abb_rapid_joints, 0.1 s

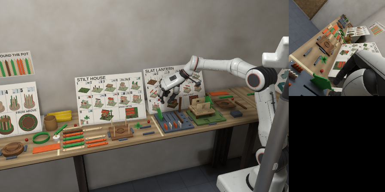R joints -14 17 87 26 66 -114, 646 287 136, 26 6 -96, 5 100 8, 7, tips 21 46 176, 22 86 178, 9 62 105, -14 57 94, -30 55 85. Torso joints 312. Base. Camera -592 793 871, 85 -25 -46, -29 -96 -1
MoveAbsJ [-14.3,17.4,87.1,25.5,65.8,-114.0], vmax, fine, tool0;
g_MoveTo 6.7;
Set_thumb [21.2,46.3,176.2];
Set_index [21.9,86.4,178.3];
Set_middle [9.2,62.0,105.3];
Set_ring [-14.1,57.4,94.0];
Set_little [-30.1,55.2,84.6];
Set_torso [312.2];
Set_base [0.0,0.0,0.0];

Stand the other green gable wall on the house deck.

MoveAbsJ [-17.3,19.8,88.3,29.0,60.4,-113.7], vmax, fine, tool0;
g_MoveTo 6.9;
Set_thumb [21.2,46.1,176.3];
Set_index [22.1,85.6,178.3];
Set_middle [9.2,62.0,105.5];
Set_ring [-14.2,57.6,93.9];
Set_little [-29.7,55.1,84.5];
Set_base [0.1,0.1,0.0];
